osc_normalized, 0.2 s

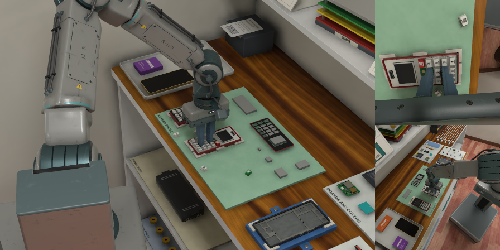R 380 -337 32, 0 0 -100, -28 96 0, 15. Base. Camera -818 -54 1094, 76 -15 -64, -19 -98 0

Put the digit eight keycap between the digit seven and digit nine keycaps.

[0.003, 0.000, 0.043, 0.002, 0.001, 0.004, 0.73, 0.000, 0.000, 0.000]
